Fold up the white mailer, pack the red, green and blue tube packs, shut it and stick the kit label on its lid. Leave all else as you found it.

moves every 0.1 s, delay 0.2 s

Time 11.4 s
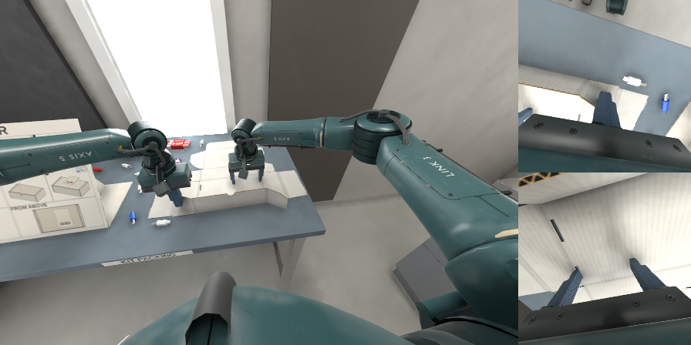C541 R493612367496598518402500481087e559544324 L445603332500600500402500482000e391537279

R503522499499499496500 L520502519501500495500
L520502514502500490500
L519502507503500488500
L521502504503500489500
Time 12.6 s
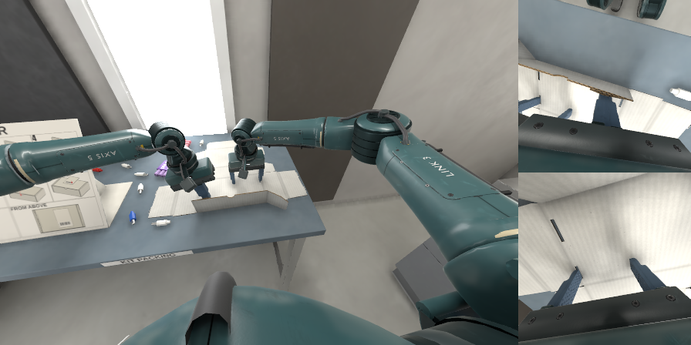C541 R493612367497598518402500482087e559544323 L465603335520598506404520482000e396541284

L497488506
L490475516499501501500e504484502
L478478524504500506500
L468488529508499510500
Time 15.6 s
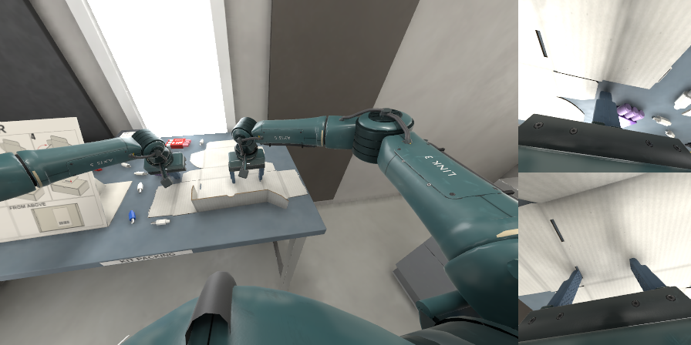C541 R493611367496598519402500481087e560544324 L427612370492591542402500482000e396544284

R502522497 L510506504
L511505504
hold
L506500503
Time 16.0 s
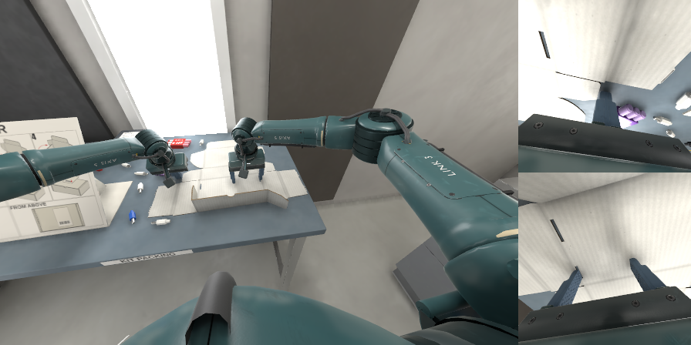C541 R493611367496598519402500481087e560544324 L429612371491590542402499482000e397544285

L506495503
L507489503
L509486503
L511486504
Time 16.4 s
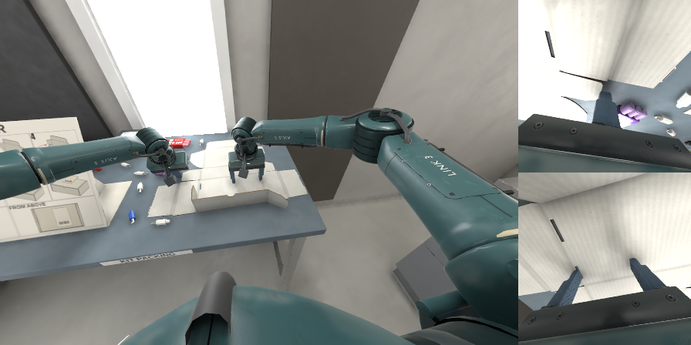C541 R493611367497598519402500481087e560544324 L429610370491591541402499481000e397543285

R503522497 L513485504e504490503
R504522497 L517484505e506489504
R505522498 L521486505e508490505
L525495505
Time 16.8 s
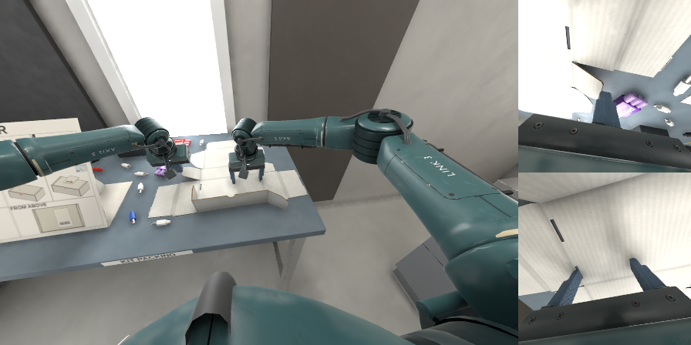C541 R493612367496598519402500481087e560544324 L432604371491591541402499482000e398541285

L530504504500501498500
L530507505500501495500
L527504507501500492500
L525506507502500491500
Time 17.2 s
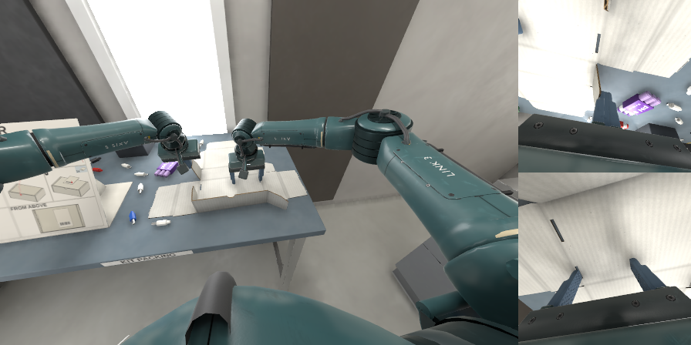C541 R493612367496598519402500481087e560544323 L443601372493590542402501482000e403538289

L524510506502500491500
L522515506501500491500
L519519506501500491500
L513520504501500494500
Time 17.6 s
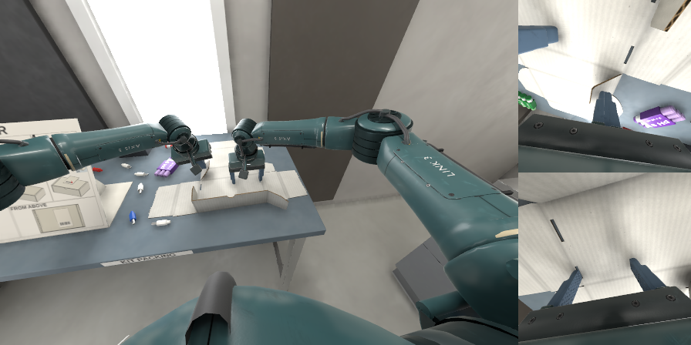C541 R493612367496598519402500481087e560544323 L454604374505589544403514482000e406541291

L508518503
L504514503
R505519498 L502510502
R505506498
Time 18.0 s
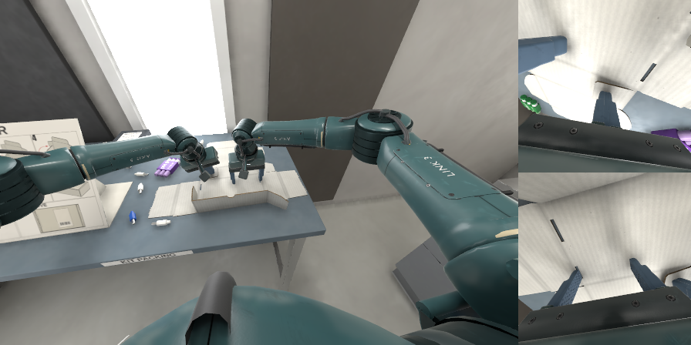C541 R493612367496598519402500481087e560544324 L459611375511588545404521483000e408547292

R507492500499499496460 L501505501498501501500
R515481509503499498460 L500488494494501505500
R524475521507500502460 L501470485491501510528
R529478525508501503460 L508465475491501512500
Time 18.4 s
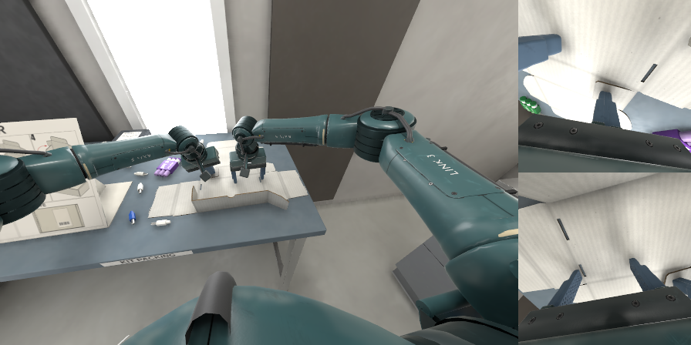C542 R495609366498598519402502481082e560543323 L459610374510590543403519483000e408547291

R531483526508501503460 L515478468490501511540
R532493525508500503460 L513497472491500506540
R535502525508500502460 L510510480493500502540
R536507525508500501460 L505519489496500500536
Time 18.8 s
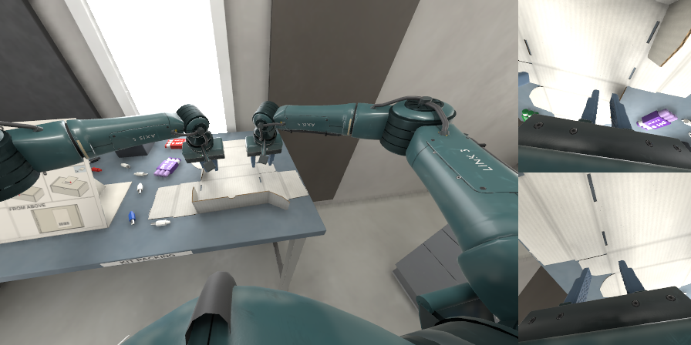C541 R508600377494595531402500482046e572538321 L464599363496595531401502483026e412537293

R534508523508500501500 L502524495
R521505514 L500525497
L501523498
L500519499
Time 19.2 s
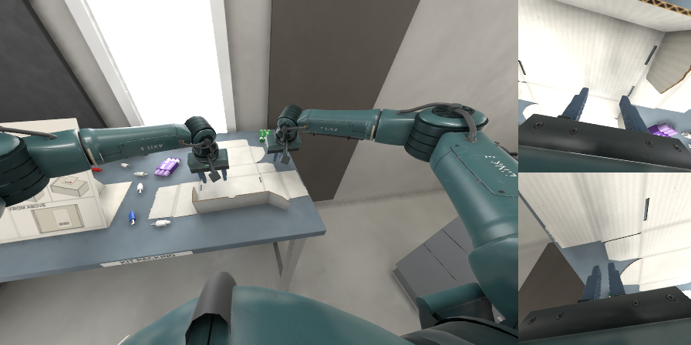C542 R523603387493591541402500482010e583540318 L466607358496597526402500483062e413539294

R500501500 L500515500
L500514500
R500502501500500500500 L500519500499500500500
L500520500
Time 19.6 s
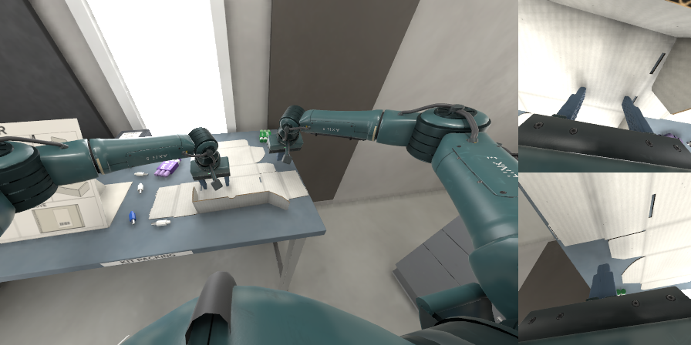C541 R523602388492591542402500482000e584540319 L466613359495596527402500483066e414543294

hold
hold
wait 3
R499503503
R499504504
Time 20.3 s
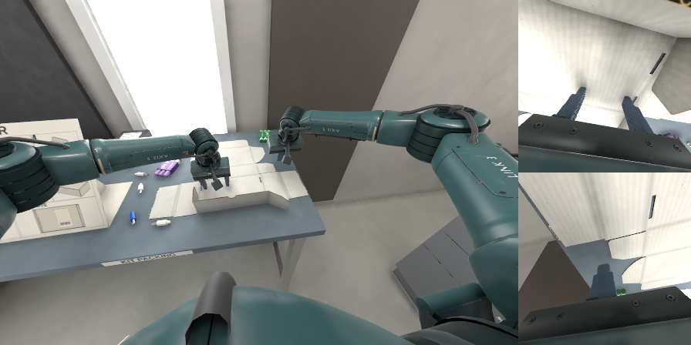C541 R523602388492591542402500482000e584541319 L466613359495596527402500483066e414543295

hold
hold
R499504502 L500520499
R500514501 L499520498
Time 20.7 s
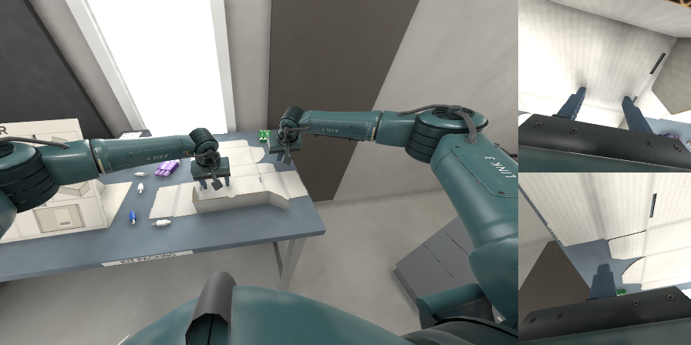C541 R523603388492591542402500482000e584541319 L466613359495596527402500483066e414543295

R501524501e500505500 L498520497
R500523501500499500500
R498515501 L498520497
R497510500
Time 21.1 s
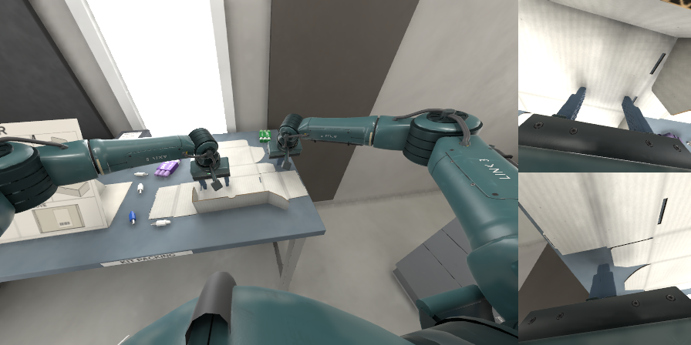C541 R524609388492591542402500482000e583542319 L465613359495596527402500482066e413543295

R497507501
R493505500 L499520497
R489505499 L501520497
R489505499
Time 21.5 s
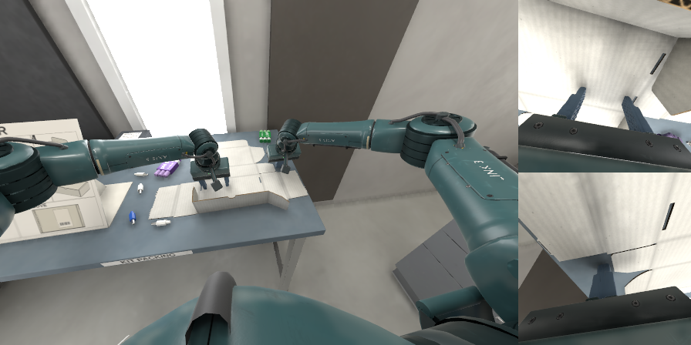C541 R523611388492590542402500482000e582544320 L465613359495596528402500482066e413543295

R492504500
R494500500
R493495500
R492489500
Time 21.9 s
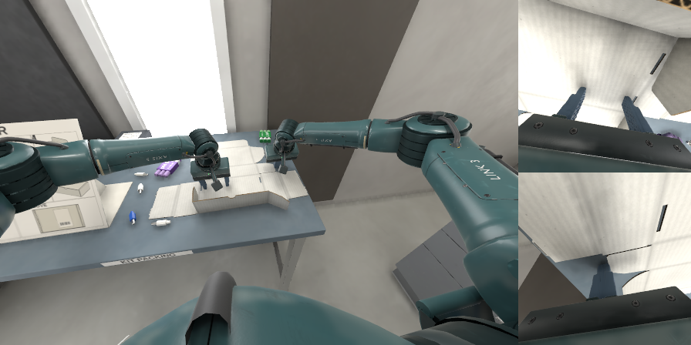C541 R521611388493590542402501482000e581544320 L465613359495596528402500483066e413543295

R491486500
R489485500 L500520497
R486484499 L499520497
R482483498
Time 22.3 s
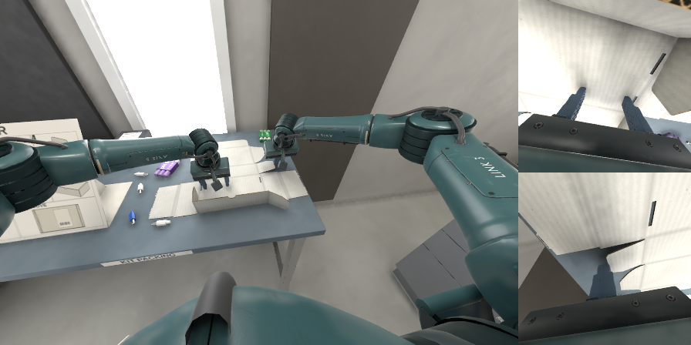C541 R520606387493591542402501482000e581542320 L465613359495596528402500483066e413543295

R479486497 L498520497
R474495495
R471504493499500502500
R507501505500501499500 L499502502500500500500
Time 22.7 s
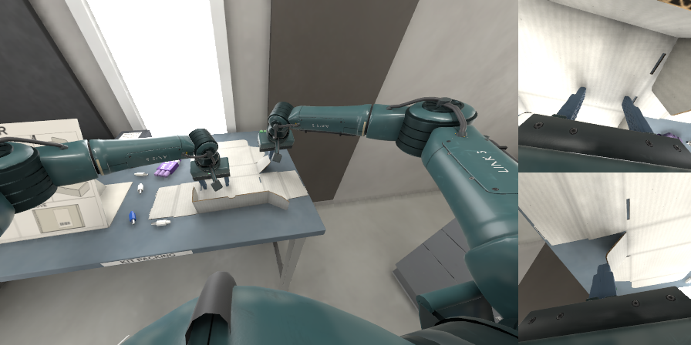C541 R515598386493590542402501482000e578538321 L465613359495596528402500482066e413543295

hold
R510498504500500500500
R498499499
hold
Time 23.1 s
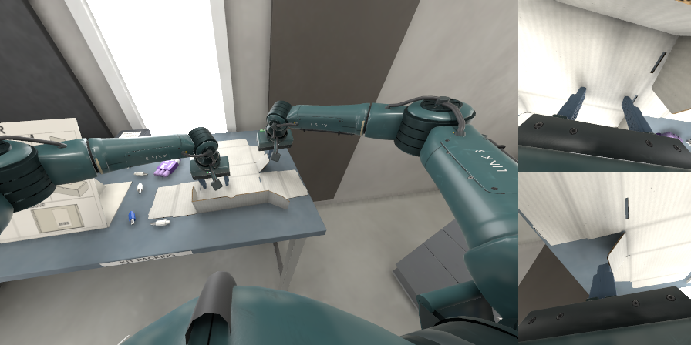C542 R515599386494590542402501482000e577538320 L465612358495596528402500482066e413543294

hold
L500505500
R498501500 L501508500
R488503496500499501500 L501511500
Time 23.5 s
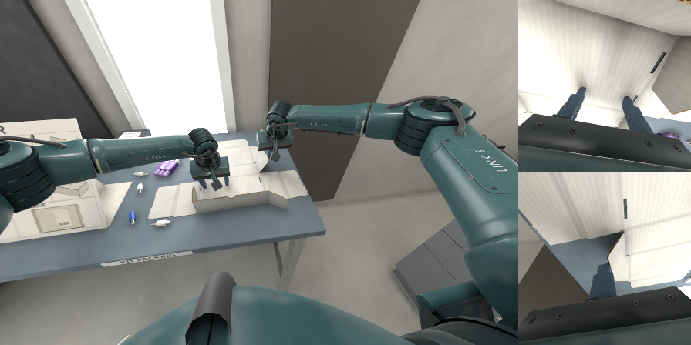C541 R515599386493590542402501482000e578538320 L465613359495596528402500482066e413543294

R477505492499499502500 L501514499
R472505492498500505500
R473503495498500507500
R474506496498500509500
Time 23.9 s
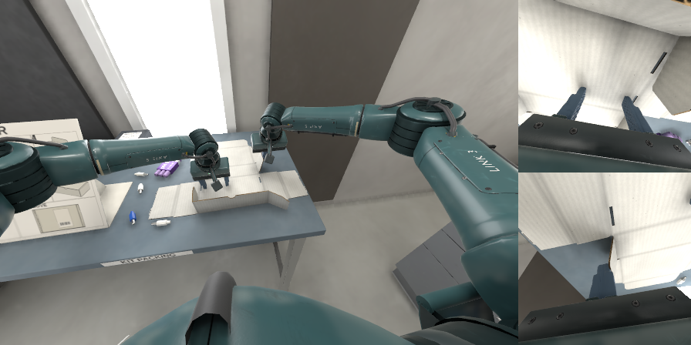C541 R508599384491590542402499481000e575538321 L465613359495596529402500482066e413543294

R475510496498500509500
R478514496498500509500
R481518497498500509500
R487520499
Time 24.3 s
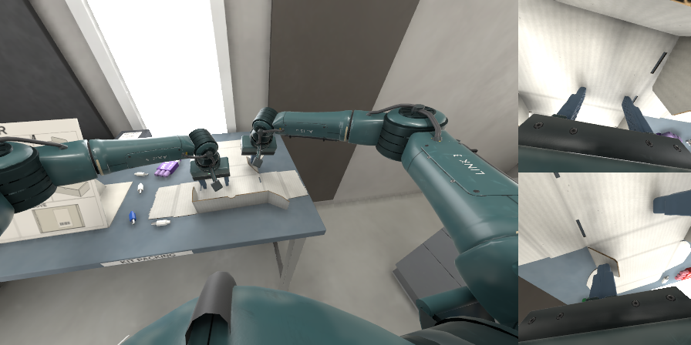C541 R497602382480590539403486482000e571542322 L465613359495596529402500482066e413543294

R492518500
R495514500
R497509500
hold
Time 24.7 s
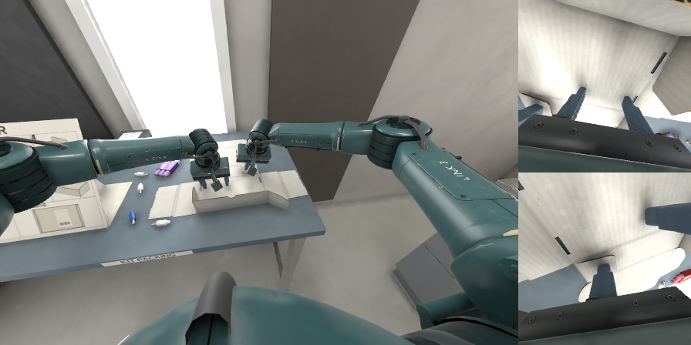C541 R492609381474589538404480482000e569547322 L465613359495596529402500482066e413543294

R499505501
R500494503496499494500
R502481508494498488500
R506476519493499485500
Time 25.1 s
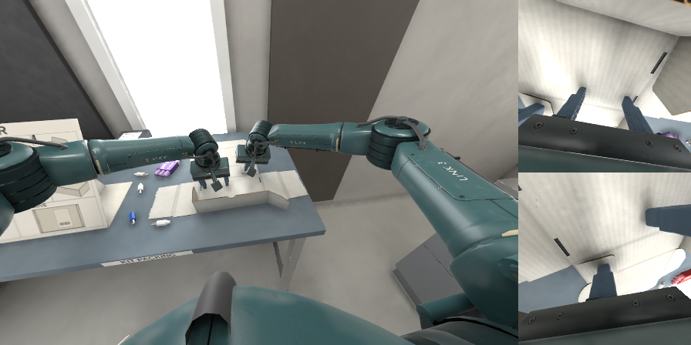C541 R492609381475589538404481482000e568547322 L465613359495596529402500482066e413543294

R511482527492499485500
R510495530493499490500
R508506530495500496500
R511511523
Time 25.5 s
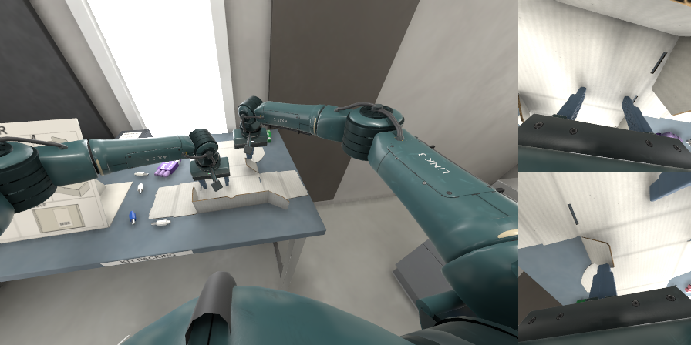C541 R495600389494596527402499481000e554542323 L465613359495596529402500482066e414543294

R515510511
R515506502 L501514500
R509501493 L501514502
R504495489501500500500
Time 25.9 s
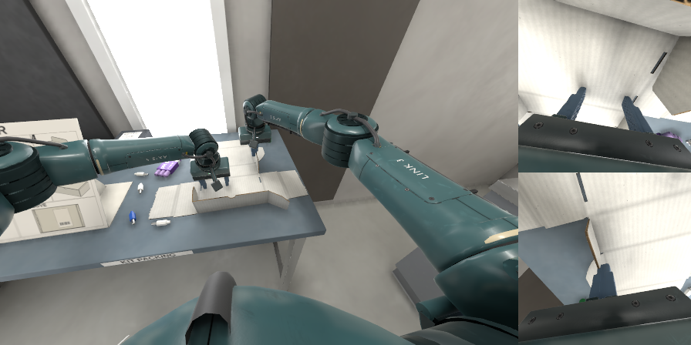C541 R500603396495597524402500481000e545545322 L465613359495596529402500482066e414543294

R503492487501500501500
R503492485501500501500
R503492482502500500500
R503493480502500500500
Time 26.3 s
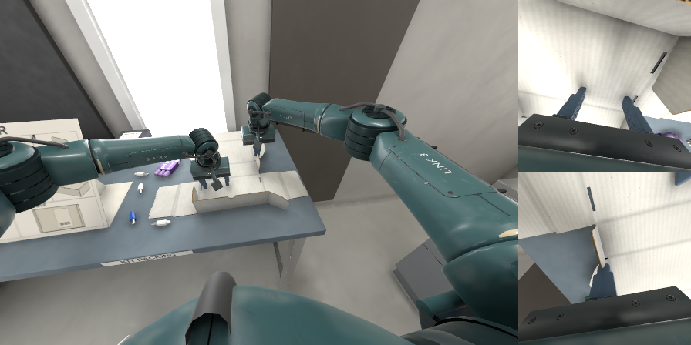C541 R502600391494596527402500481000e555542323 L466613359495596528401500483066e414543295

R504496479501500500500
R504500478501500500500
R503503477501500501500
R503506478500500501500 L498514501
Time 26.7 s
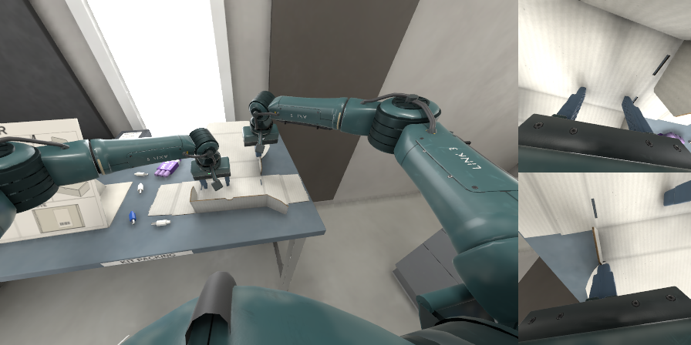C541 R504595383494594533402500481000e566538323 L466613359495596528401500484066e414543295

R504511479500500500500 L499514500
R504515481500500499500
R504518483500500499500
R504521488
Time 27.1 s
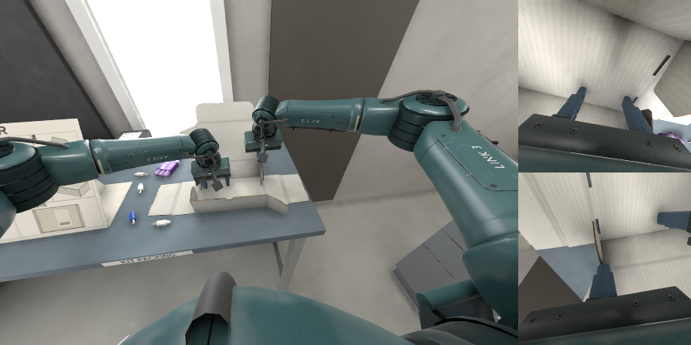C541 R505594375492592538402499481000e574536322 L466613359495596529401500484066e414543295

R503522495498501500500
R502522500
hold
hold
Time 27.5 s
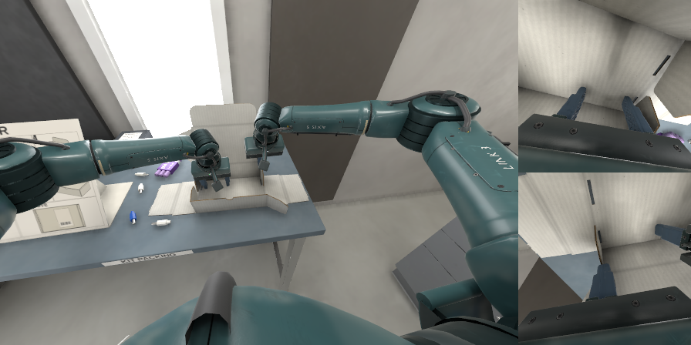C541 R505595370491591540402499481000e577536321 L466613360495595529401500484066e414544295

R502521503
hold
R502522502
R503524499e501505500
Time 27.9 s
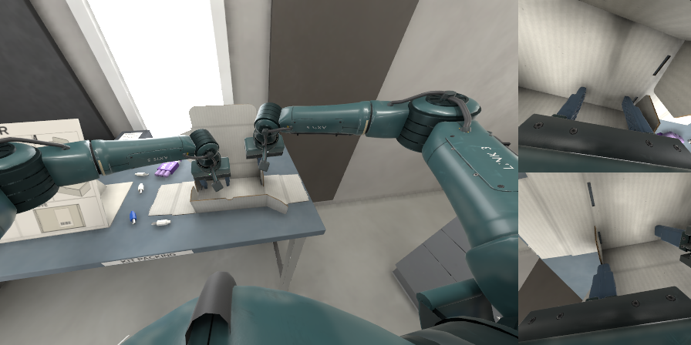C541 R505595370492592539402499481000e577536321 L466613360495595529401500484066e414544295

R503526496
R504527496
R504527496 L500502496497501499500
L503482489497505499460
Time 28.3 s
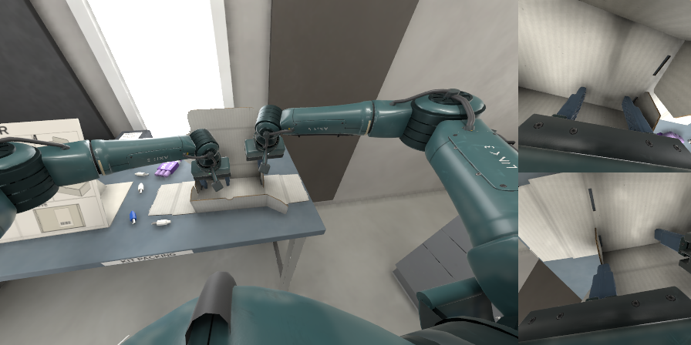C541 R505596368491591540402499481000e578535321 L466613360495595529401500484066e414543295

R503527496496500498500 L503462487501506500460
L500453490506503501460
L492460492508500501460
L481470494508499501460
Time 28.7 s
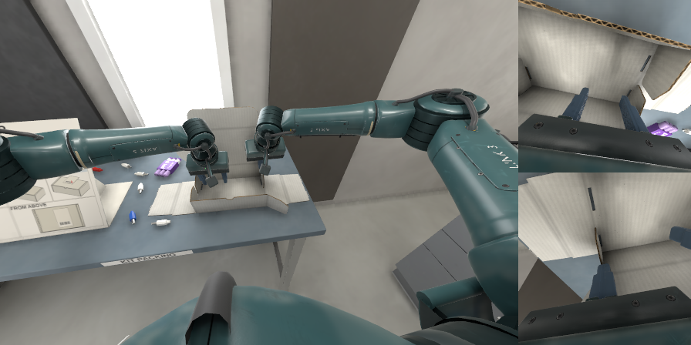C541 R506595368491591541402499481000e579535320 L467601354497595530401500490052e410538293

L469483495508500501462
L460494496508500501500
L455501497507500500500
L453502497507500501500
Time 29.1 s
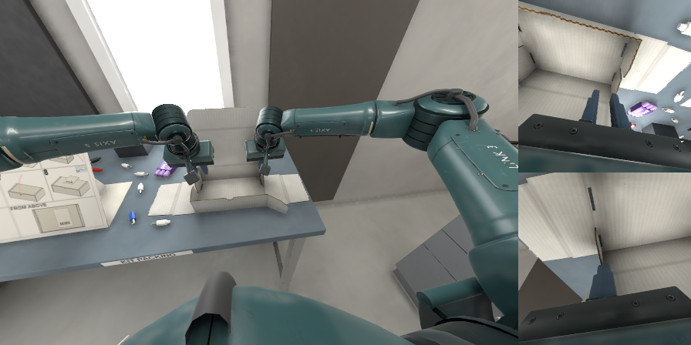C541 R506595368491591542402499481000e579535320 L456590351496590543401500490016e400531286

L454506497507500501500
L456512498506500501500
L456518499504500501500e478507470
L458521499504500500500
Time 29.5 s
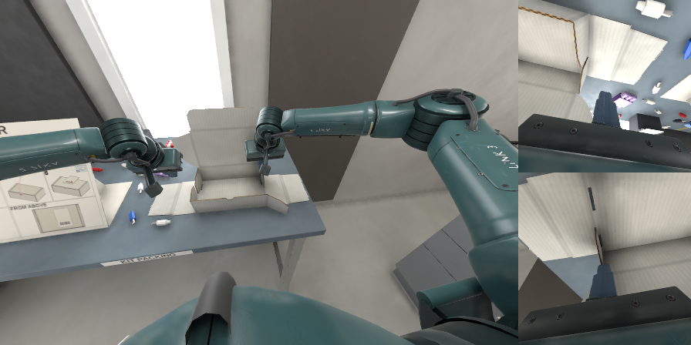C541 R506595368491591542402499481000e579535320 L436591349495585553401500490000e385533272

L458522499504500500500
L458523499503500501500
L469517500502499501500
L487508501
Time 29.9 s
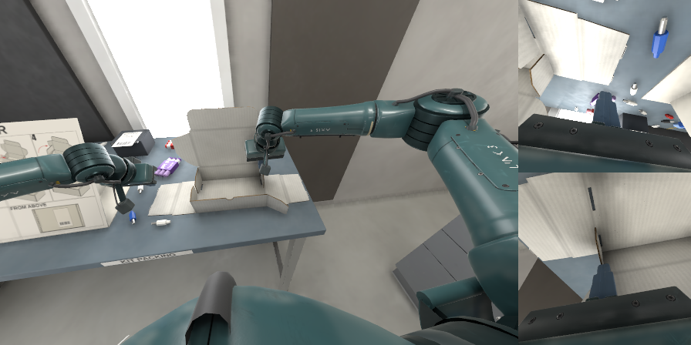C541 R506595368491591542402499481000e579535320 L417599347495581558400501490000e376538259

L498503502500500500500
hold
hold
L501510502
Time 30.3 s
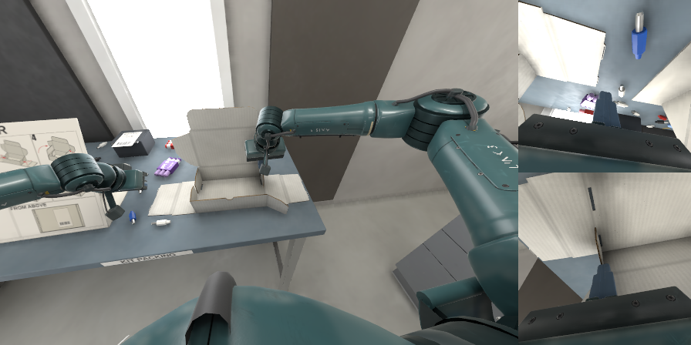C541 R506595368491591542402499481000e579535320 L411602347494580560401500490000e374540254

L501524502
L502528501500499501500
L502521501
L503513502500500500500
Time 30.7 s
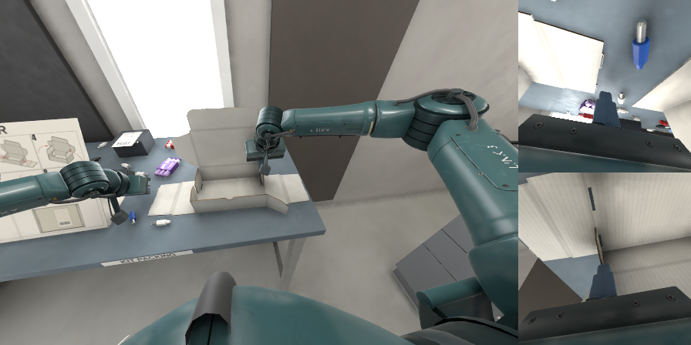C541 R506595368491591542402499481000e579535320 L412608347494580560401500489000e374542255

L503509502
L506505503
L510505503
L512505503
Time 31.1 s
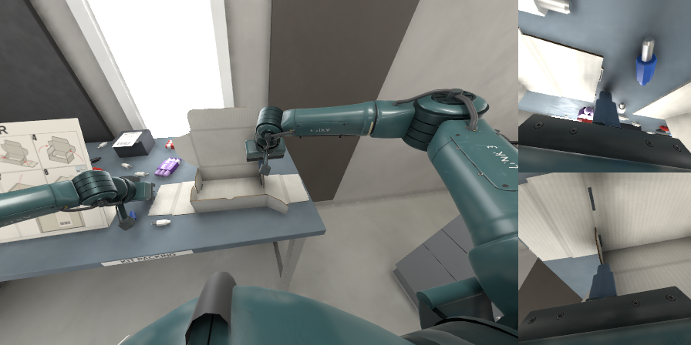C541 R506595368491590542402499481000e579535320 L412612347492579560401499489000e375545257

L509503503
L506501503
L506499503
L506495503
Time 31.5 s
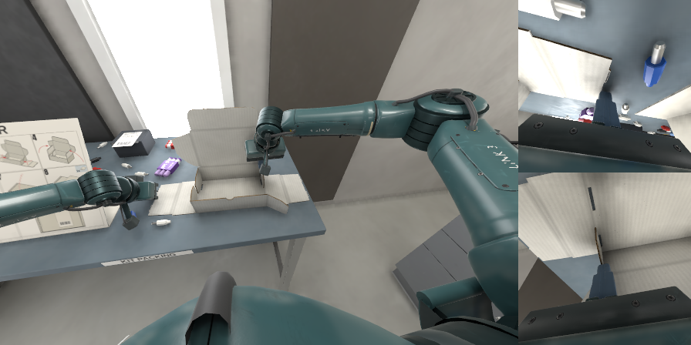C541 R506595368491590542402499481000e579535320 L414612347492580560401499488000e376545258

L507491503
L508489503
L510488503
L512487504
